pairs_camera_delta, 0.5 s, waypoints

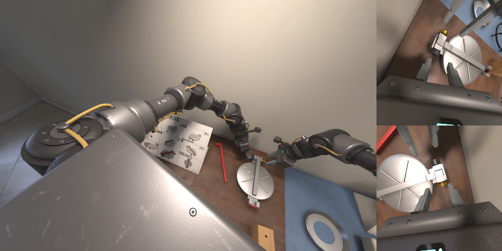R 443 187 685, -25 47 84, 49 -69 53, 42. L 344 159 720, 46 78 42, -21 55 -80, 39. Base. Camera 749, 0 -62 -78

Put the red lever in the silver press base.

R: position x=-45 y=-6 z=-41 rotation rx=-1.0 ry=+4.4 rz=+22.3 | L: position x=-62 y=+21 z=-25 rotation rx=-6.3 ry=-43.6 rz=-15.5 | base forward=+0 left=+0 turn_left=+0.0
